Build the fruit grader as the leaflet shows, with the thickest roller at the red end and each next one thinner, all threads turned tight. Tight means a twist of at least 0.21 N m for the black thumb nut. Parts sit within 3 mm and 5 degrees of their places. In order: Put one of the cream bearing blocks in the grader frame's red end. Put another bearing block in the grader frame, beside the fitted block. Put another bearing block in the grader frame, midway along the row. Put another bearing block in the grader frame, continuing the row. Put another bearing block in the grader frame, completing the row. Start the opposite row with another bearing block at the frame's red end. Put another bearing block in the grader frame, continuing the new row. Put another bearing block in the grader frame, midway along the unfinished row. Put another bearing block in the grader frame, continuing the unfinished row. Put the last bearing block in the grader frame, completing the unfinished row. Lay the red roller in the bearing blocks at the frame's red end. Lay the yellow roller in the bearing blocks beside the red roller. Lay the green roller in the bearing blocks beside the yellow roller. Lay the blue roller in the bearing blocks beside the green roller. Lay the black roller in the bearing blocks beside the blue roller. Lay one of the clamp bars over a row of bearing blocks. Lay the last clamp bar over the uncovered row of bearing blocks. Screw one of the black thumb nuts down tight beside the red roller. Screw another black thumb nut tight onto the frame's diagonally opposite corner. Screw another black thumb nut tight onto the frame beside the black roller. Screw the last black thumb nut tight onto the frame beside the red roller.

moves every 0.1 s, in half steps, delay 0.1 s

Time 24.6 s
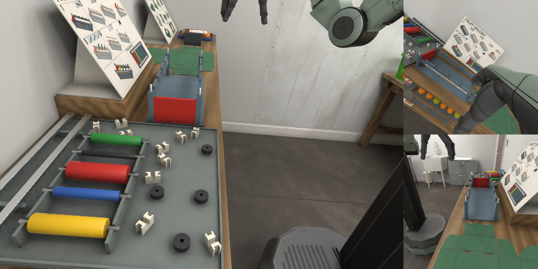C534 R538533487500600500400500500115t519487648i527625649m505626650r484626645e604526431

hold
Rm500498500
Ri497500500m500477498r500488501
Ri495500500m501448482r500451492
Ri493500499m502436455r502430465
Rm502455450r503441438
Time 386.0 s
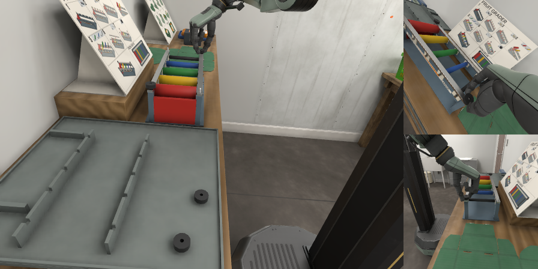C534 R503569513500600500406500467008t509536649i529574650m509553585r487549575e566508451

Rt512515496
Rt505501499i497501499
Rt502498500i499504500
Rt501497500i500505500
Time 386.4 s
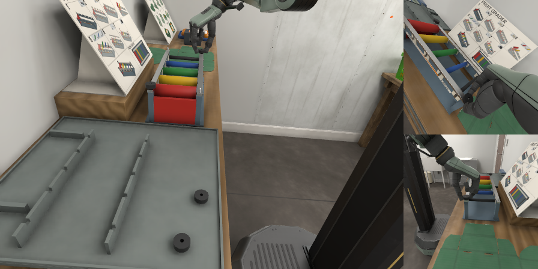C534 R502569514500600500406500467012t518533649i521576650m509553585r487549575e566508451

Rt497498500i504503500
Rt490501500i510499500
Rt485506500i515494500
Rt485509500i514491500
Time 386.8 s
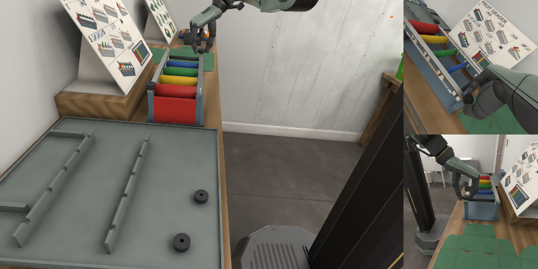C534 R503569513500600500406500467017t514531649i526580650m509553585r487549575e566508450

Rt493510499i507491499
Rt503511499i499490498
Rt510513499i493487497
Rt511512499i493487496
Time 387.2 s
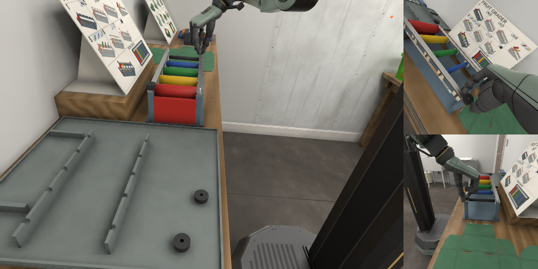C534 R503569513500600500406500467001t502541649i538570650m509553585r487549575e566508450

Rt512508500i494490497
Rt513508499i494491496
Rt514508499i493491496
Rt514509498i493490496
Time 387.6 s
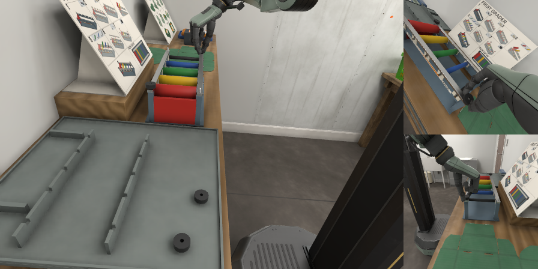C534 R503569513500600500406500467002t505540649i535570650m509553585r487549575e566508451

Rt513510497i492490496
Rt514511496i493489495
Rt514513496i494489495
Rt513514496i496488496
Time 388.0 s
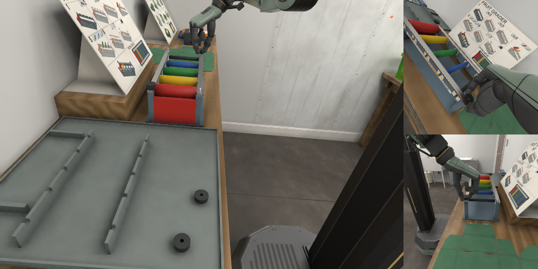C534 R503569513500600500406500466008t511536649i527574650m509553585r487549575e566508451

hold
Rt507510498i499492498
Rt505501499i499500499
Rt505495500i499505500
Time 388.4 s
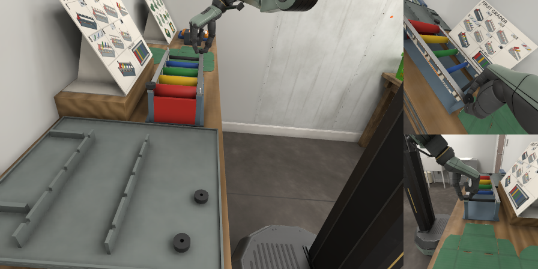C534 R503569513500600500406500466010t514535649i522575650m509553585r487549575e566508451

hold
Ri499503500
hold
hold
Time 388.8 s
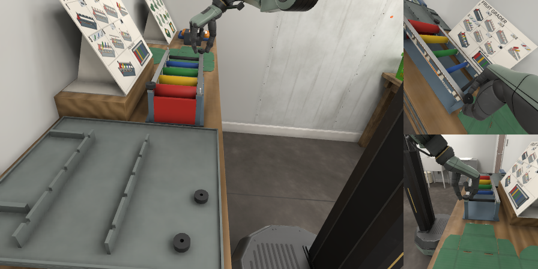C534 R503569513500600500406500467018t519530649i521580650m509553585r487549575e566508451

hold
Rt500501500i499501500m500500502r500499502
Rm499499504r500499505
hold
Rt500505500i500497500m499500503
Rt500506500i500495500
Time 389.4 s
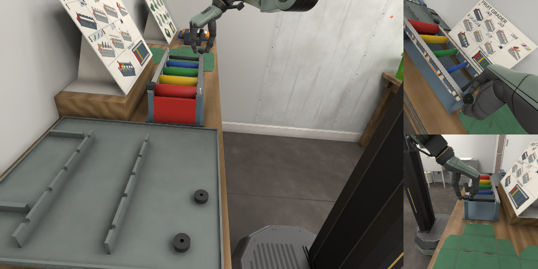C534 R503569513500600500406500467017t519531649i520582650m508552588r487548579e566508450

Rt500501500
Ri500495500
Rt501511497i501491498m500500499r500500499
Rt502522494i503482494m500500496r500500496
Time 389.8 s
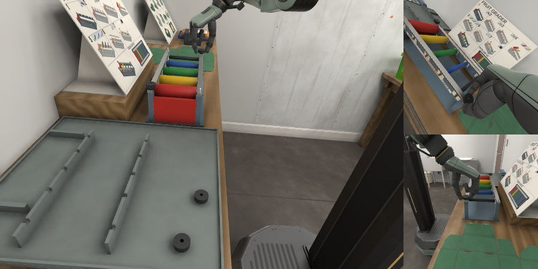C534 R503569513500600500406500467014t519532649i520578650m508552589r487548580e566508450

Rt503530490i504475490
Ri504476491m500500496r500500496
R499500498500508500500m500500496r500500497
R499498498500522500500r500500497
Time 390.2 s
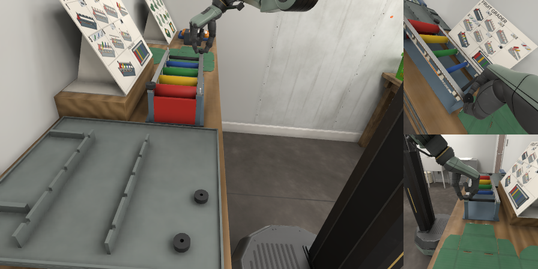C534 R503569513500600500406500467011t519534648i521576650m508552585r487549576e566508451

R500498500500532500500m500500496r500500497
R500500500500536500500m500500496r500501497
R499500498500538500500t507525493i504479493r500501497
R499498498500536500500t508526492i504478492m500500497r500501497
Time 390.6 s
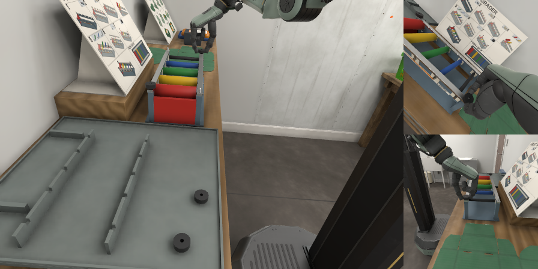C534 R503569514500600500401500487010t516535648i521576650m508553580r487549572e569515445

R500498500500534500500t509528491i504477491m500501497r500501497
R500500500500534500500t510528491r500501498
R499498498502534499500m500501498r500502499
R499498498502532499500
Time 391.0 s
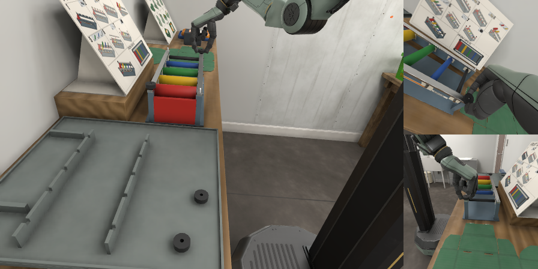C534 R503569514500600499401500514010t514535648i523575649m508553577r487550568e571522438

R500498500500530500500t513528491i502478492r500501499
R500498500500528500500
R500498500502526499500
R502498499502522499500t515528491
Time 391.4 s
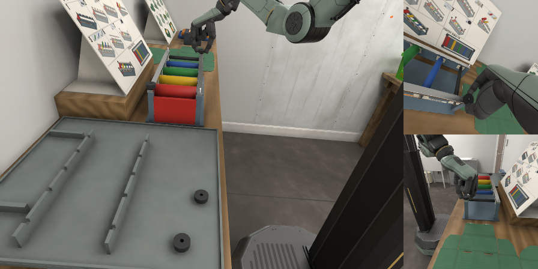C534 R503569514500600499407500537010t513535648i523575649m508554576r487552567e572526432

R502498499500518500500
R500500500500512500500
R500500500502508499500t516528491
R500498500502506499500
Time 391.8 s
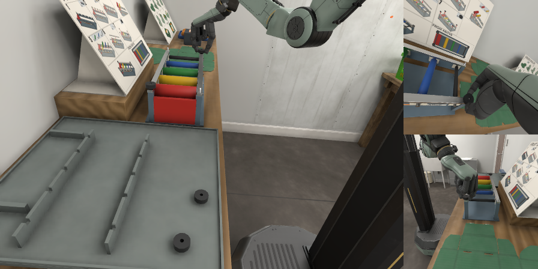C534 R503569514500600499412500548010t514536648i522575649m508554576r487552567e572528429

R500498500500506500500
R500500500500508500500
Rt516528490
hold
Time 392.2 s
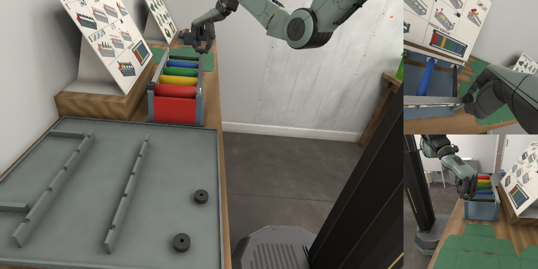C534 R503569514500600500414500552010t515535648i522575649m508554576r487552567e572528428

hold
hold
hold
R498500496t515528490i502478492
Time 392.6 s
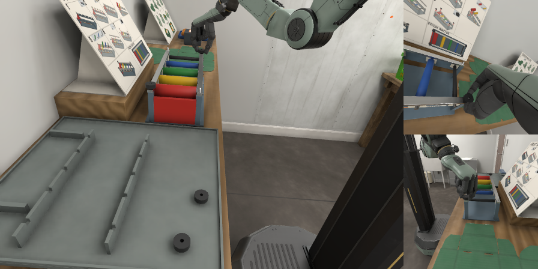C534 R503569514500600500415500552010t517535648i522575649m508554576r487552567e572529428

hold
hold
Rt514528490i502479493
hold
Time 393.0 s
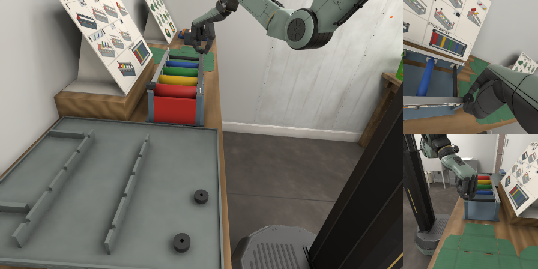C534 R503569513500600500415500552010t519535649i521575649m508554576r487552567e572529428

Rt510521493i502484495
Rt503507498i501494498
Rt499500500i501500500
Rt500499500i500501500
hold
R500500500500502500500t501500500i499501500
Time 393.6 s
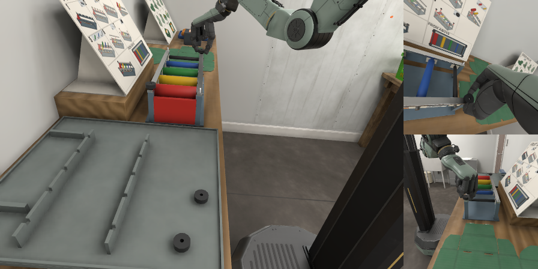C534 R503569513500600500415500552013t518533649i521577650m508554576r487552567e572529428

Rt501498500i499503500
Rt501496500i499504500
Ri500503500
Ri500501500m500499503r500499503
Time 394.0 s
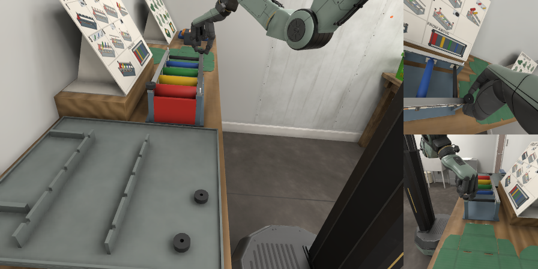C534 R503569513500600500415500553017t519531649i520580650m508554576r487552567e572529428

Rm500498508r500498506
Rt501500500i500501500m500499510r500499507
Rt501501500m500500509r500499507
Rr500499506
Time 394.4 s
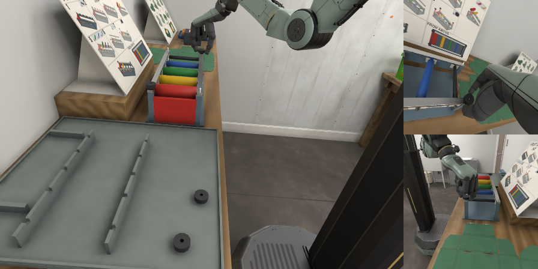C534 R503569513500600500415500553019t519529649i520582650m508552583r487550573e572529428

Rr500498505
R500496500t500498500i499502500m500500502
R500478500t500496500i499503500
R501458497i499503500
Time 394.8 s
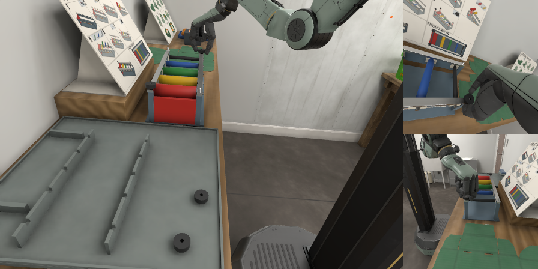C534 R503569513500600500415500553019t520529649i520583650m508552588r487548579e572529428

R501436482t500498500
R501428458500502500500
R501448421
R502478388497504499500
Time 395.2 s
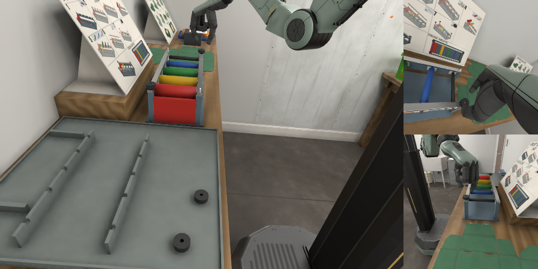C534 R503557509500600501416500554024t519526649i520586650m508552589r487548580e572529427

R502498375497504499500
R502508373497504499500
R502514373497504499500
R503516372497504499500
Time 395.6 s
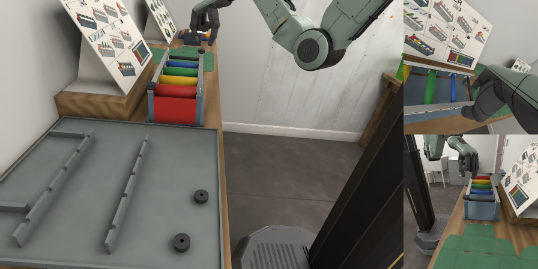C534 R503554483500600500418499557024t519526649i519586650m508552589r487548580e576538410

R504514374497504499500
R502512373499504498500
R502512373499504498500
R503514372498506501500
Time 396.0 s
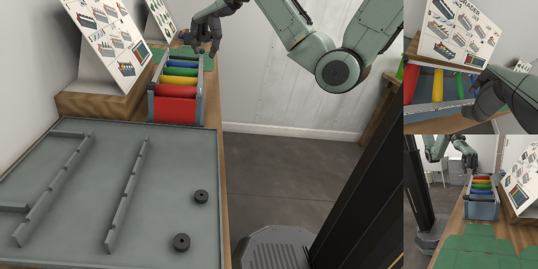C534 R504557456500600501420500559024t519526649i519586650m508552589r487548580e586544391

R504514378498506501500
R503512385497504499500
R502510390497504499500
R501512397497504499500
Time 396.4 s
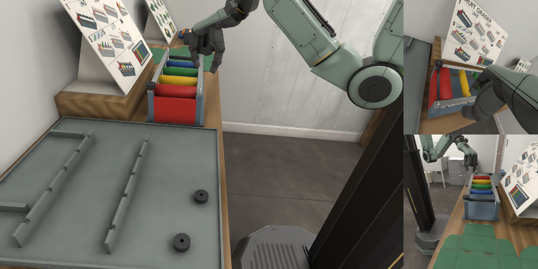C534 R505559429500600501422499563024t519526649i519586650m508552589r487548580e598545380

R501512402497504499500
R502510403
R503508405498502501500
R501510408498504501500
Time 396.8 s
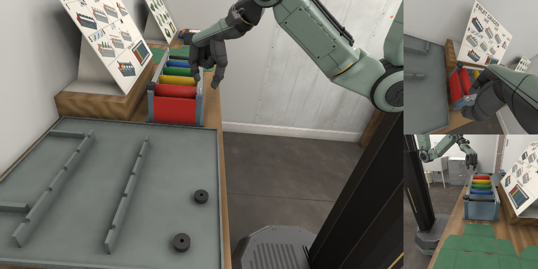C534 R505561407500600501424500565024t519526649i519586650m508552589r487548580e606545378

R501510408497504499500
R501510408497502499500
R500510404497502499500
R501510402497504499500
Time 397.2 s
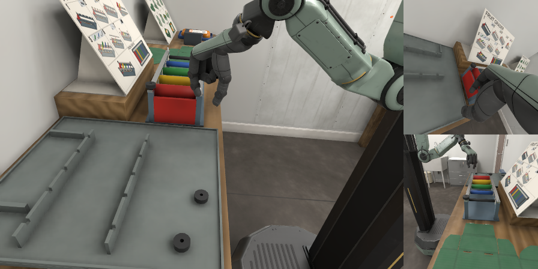C534 R506563386500600501426499568024t519526649i519586650m508552589r487548580e607545381

R501510397497504499500
R501510391497502499500
R501514386497502499500
R502526384
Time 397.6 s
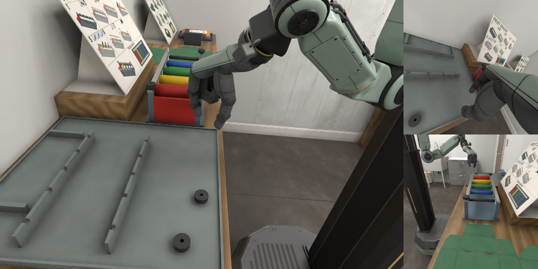C534 R506565363499600501428499570024t519526649i519586650m508552589r487548580e601545380

R501540393497502497500
R500560426
R500574459497502499500
R501568482
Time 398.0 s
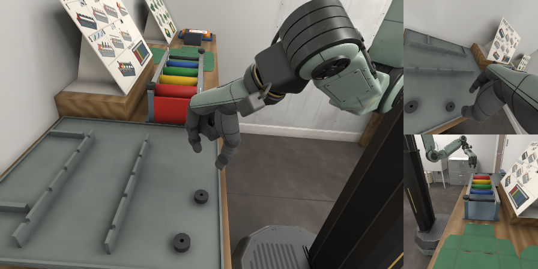C534 R506574342500600501430499571024t519526649i519586650m508552589r487548580e594545375

R501550497
R501526502
hold
hold
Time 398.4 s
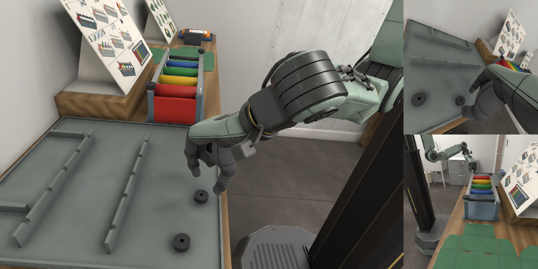C534 R507585340500600500430500572024t519526649i519586650m508552589r487548580e595545376

R495520498
R492540497
R491544495
R492538497
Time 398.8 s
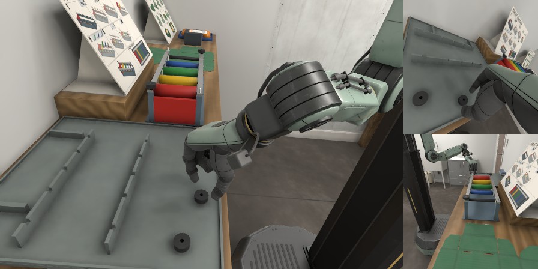C534 R506590339500600500430500572024t519526649i519586650m508552589r487548580e595545376

R495522498
hold
hold
hold
hold
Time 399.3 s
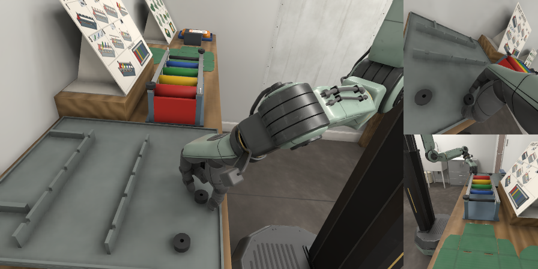C534 R505595338500600500430500572024t519526649i519586650m508552589r487548580e594545375

hold
Rt500504500i500497500
Rt500506500i501495500
hold
Rt500504500i501495500
Rt500504500i500496500
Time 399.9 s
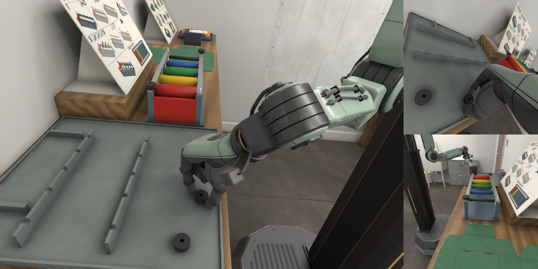C534 R505595339500600500430500572017t520531649i520582650m508552589r487548580e594545375

Rt500504500i500496500
Rt500499500i499500500
Rt500503499i500496499r500500499
Rt500508498i501492498m500500497r500500497
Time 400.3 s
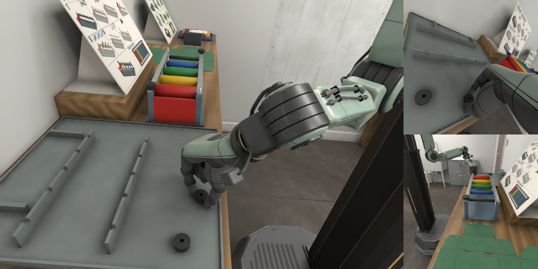C534 R505595339500600500430500572014t520533649i520580650m508552589r487548580e594545375

Rt501511497i502489497m500500496r500500496
R500490500r500500496
R500468500t501511497i502489497m500500496r500500497
R500440500500498500500m500500496r500500497
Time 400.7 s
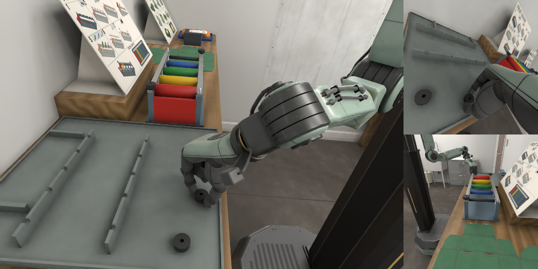C534 R505594339500600500430500572011t520534648i521578650m508552586r487548576e594545375

R499416503500494500500m500500496r500501497
R496406521500492500500t501511497i501488497m500500496r500501497
R489406550502492499500m500500496r500501497
R482426580501492497500m500500496r500501497
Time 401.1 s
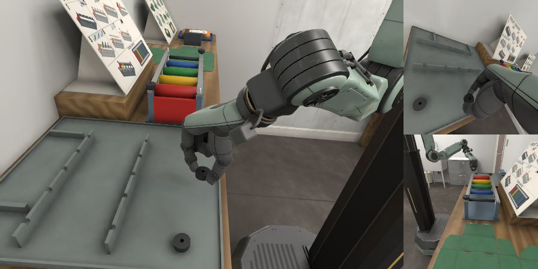C534 R504577340499600499428500569011t520535648i521578650m508552581r487549572e594545375

R478460601499490498500
R478484610500490500500m500501498r500501498
R479492607503490501500
R479496603503490501500m500501499r500502499
